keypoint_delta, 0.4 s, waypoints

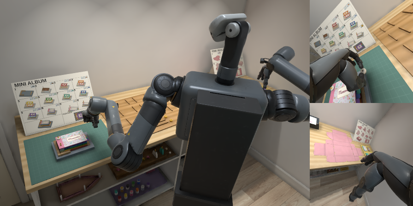R 653 508 1123, 0 100 0, 22 0 98, 96, tips 17 -13 122, 29 106 123, 6 107 125, -18 107 121. L -291 757 959, -1 100 0, 66 0 -75, 5, tips 17 -29 108, 25 -58 109, 6 -44 64, -13 -42 56. Base. Camera 847, 4 52 85, 100 -7 0

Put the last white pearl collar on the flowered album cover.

R500500500 L398499393499499506502499496t502494497i500506497m500500500r500500500 B500500500
